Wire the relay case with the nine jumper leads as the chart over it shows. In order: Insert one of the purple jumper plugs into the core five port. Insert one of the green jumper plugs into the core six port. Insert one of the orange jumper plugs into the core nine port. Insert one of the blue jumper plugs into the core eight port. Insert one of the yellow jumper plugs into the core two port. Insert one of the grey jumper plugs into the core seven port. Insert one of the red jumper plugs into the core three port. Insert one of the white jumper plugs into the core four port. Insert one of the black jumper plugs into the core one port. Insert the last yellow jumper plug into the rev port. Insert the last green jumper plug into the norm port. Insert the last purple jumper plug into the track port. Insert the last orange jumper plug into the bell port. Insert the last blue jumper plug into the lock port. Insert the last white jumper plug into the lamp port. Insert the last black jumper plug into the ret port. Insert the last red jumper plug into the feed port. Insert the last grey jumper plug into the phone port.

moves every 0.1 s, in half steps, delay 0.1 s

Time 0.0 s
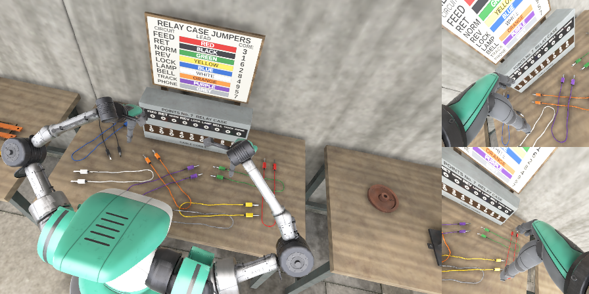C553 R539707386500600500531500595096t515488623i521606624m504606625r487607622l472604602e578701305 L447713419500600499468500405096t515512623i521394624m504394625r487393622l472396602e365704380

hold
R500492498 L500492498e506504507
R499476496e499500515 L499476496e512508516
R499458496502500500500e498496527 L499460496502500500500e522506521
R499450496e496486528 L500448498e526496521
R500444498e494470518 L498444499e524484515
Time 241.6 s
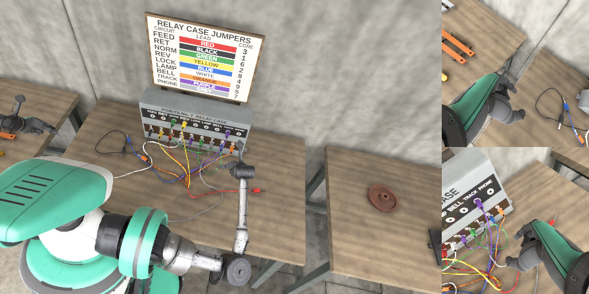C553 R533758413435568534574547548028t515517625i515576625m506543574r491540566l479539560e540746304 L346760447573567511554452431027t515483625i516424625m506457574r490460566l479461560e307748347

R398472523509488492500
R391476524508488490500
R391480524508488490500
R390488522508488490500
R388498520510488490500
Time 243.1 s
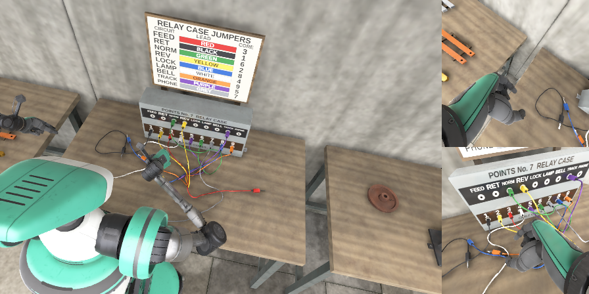C553 R453769426450576541569507572028t515517625i515576625m506543574r491540566l479539560e522762335 L346760447573567511554452431027t515483625i516424625m506457574r490460566l479461560e307748347

R435558536507498493500e448524526
R455558545505498495500e457516522
R472552550e467510520
R484548548e473506517
R493534538e480504514
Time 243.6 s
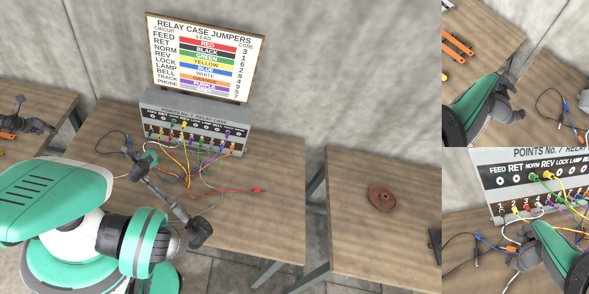C553 R439784436453577544568499574028t515517625i515576625m506543574r491540566l479539560e510768342 L346760447573567511554452431027t515483625i516424625m506457574r490460566l479461560e307748347

R496522523e489502508
R500510510
R501502504
hold
hold
hold
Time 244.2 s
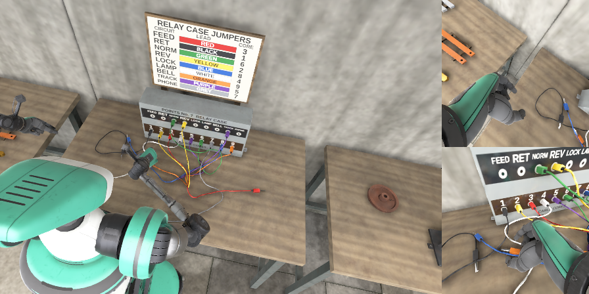C553 R438788440453577544568500573028t515517625i515576625m506543574r491540566l479539560e507768345 L346760447573567511554452431027t515483625i516424625m506457574r490460566l479461560e307748347

hold
R502500500
R504500499
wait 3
R511518504500490500500t500507500i500495500
R520536507500482500500t500513500i500489500
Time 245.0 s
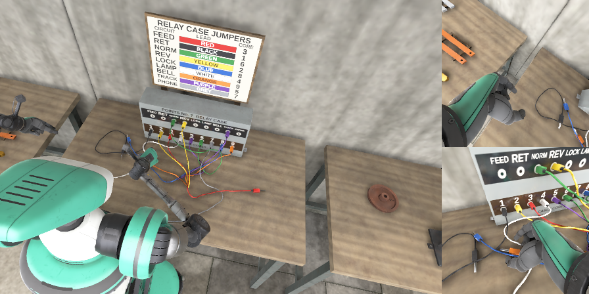C553 R439788440453577543567500574027t515517625i515576625m506543574r491540566l479539560e507768344 L346760447573567511554452431027t515483625i516424625m506457574r490460566l479461560e307748347

R520548507500482502500t500513500i500488500
R511546502500490502500t500512500i500488500
R502530500t500502499i500497499
Rt500509497i501491497m500500498r500501498l500501499
Rt499503500i500496500m499500500r499500500l500501500
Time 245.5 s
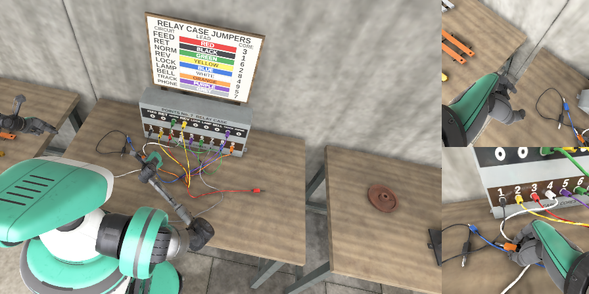C553 R442798441448576539560500580006t515532624i516562625m507543574r491540566l479539560e511768341 L346760447573567511554452431027t515483625i516424625m506457574r490460566l479461560e307748347

Rt500505499i500495499m500500499
R502500500t501511497i502489497m500500497r500500498l500500498
Rt502520493i503480493l501500497
Rm500500497r500500497
Ri503482493m500500497r500500497l501501498
